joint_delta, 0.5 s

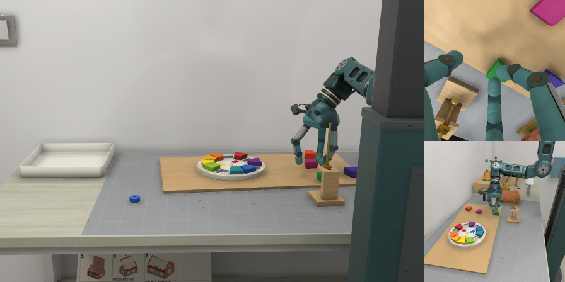R joints -5 -9 103 41 -96 90, 313 95 69, 0 1 -100, 17 -99 -1, 35, tips 0 -54 152, 11 6 153, -10 6 153. Torso joints 782. Base. Camera -1004 432 497, 96 -4 -28, -3 -100 1

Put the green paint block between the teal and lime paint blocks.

R590477499489486444501t500500500i500500500m500500500 B500500500
